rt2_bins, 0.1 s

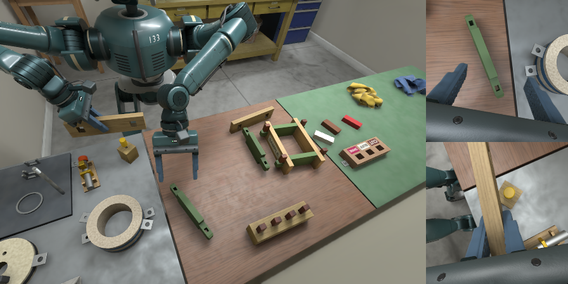R 391 -130 153, 1 42 -91, 100 -1 0, 17. L 608 69 144, 54 -6 -84, -13 -99 -1, 80. Base. Camera 883 55 634, -59 22 -78, 25 97 8

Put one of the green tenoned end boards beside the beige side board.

0 128 128 128 128 128 128 254 133 129 122 129 121 155 70 128 128 128
